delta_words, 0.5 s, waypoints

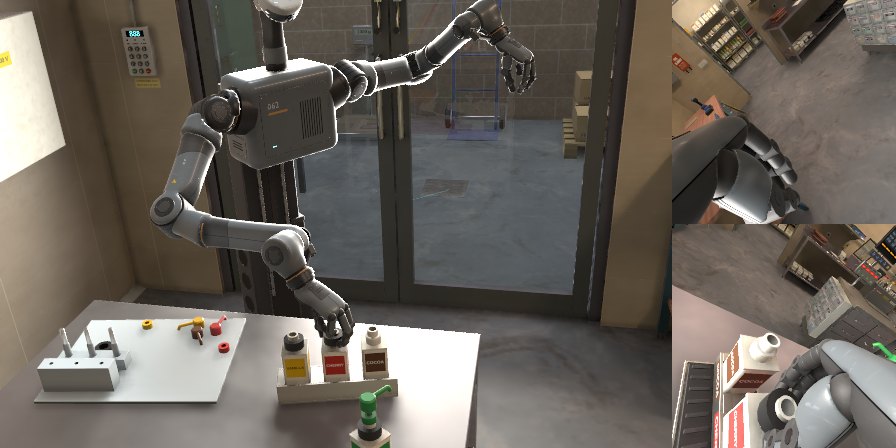R -68 879 1268, 1 100 1, 82 0 -58, 36, tips 16 20 123, 26 73 125, 6 72 125, -13 40 61. L 464 526 1893, 0 100 0, -87 0 49, 5, tips 17 -36 124, 24 -57 125, 6 -57 125, -13 -40 67. Base. Camera 1906, -3 43 90, 100 7 0

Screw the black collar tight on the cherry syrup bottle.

R right 1 down 1 near 1 cw 61 close 15t504528492i499485497m500486495r500501497 L right 0 tipaway 0 open 1t500500500i500500500m500500500r500500500 B500500500
